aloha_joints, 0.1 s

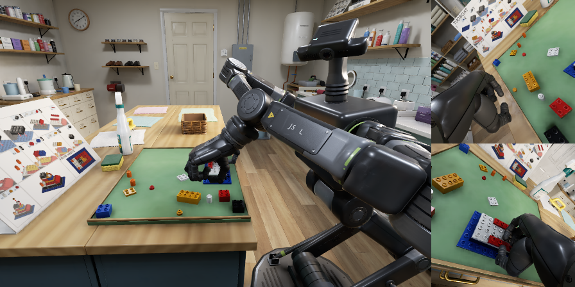R joints 130 18 -110 130 -107 87 -54, 404 -47 46, 5 -1 -100, 97 -26 5, 4, tips 17 33 105, 19 61 107, 6 43 69, -10 40 61, -22 40 55. L joints 113 59 -85 123 74 -75 53, 485 190 114, 6 -2 -100, -97 24 -6, 6, tips 17 -32 107, 18 -62 108, 6 -44 74, -9 -40 66, -21 -39 59. Torso joints 188. Base. Camera 513 646 392, -11 -93 -35, -99 11 1
[1.966, 1.033, -1.480, 2.143, 1.287, -1.302, 0.922, 0.06, 0.017, -0.032, 0.107, 0.018, -0.062, 0.108, 0.006, -0.044, 0.074, -0.009, -0.040, 0.066, -0.021, -0.039, 0.059, 2.264, 0.320, -1.911, 2.270, -1.860, 1.522, -0.940, 0.04, 0.017, 0.033, 0.105, 0.019, 0.061, 0.107, 0.006, 0.043, 0.069, -0.010, 0.040, 0.061, -0.022, 0.040, 0.055, 0.188, 0.000, 0.000, 0.000]

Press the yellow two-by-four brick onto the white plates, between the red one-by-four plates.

[1.973, 1.017, -1.480, 2.138, 1.283, -1.326, 0.952, 0.12, 0.017, -0.028, 0.107, 0.017, -0.066, 0.107, 0.006, -0.044, 0.073, -0.009, -0.040, 0.066, -0.021, -0.039, 0.059, 2.273, 0.334, -1.905, 2.273, -1.850, 1.522, -0.954, 0.05, 0.017, 0.033, 0.105, 0.018, 0.062, 0.107, 0.006, 0.043, 0.073, -0.010, 0.041, 0.062, -0.021, 0.039, 0.058, 0.188, 0.000, 0.000, 0.000]
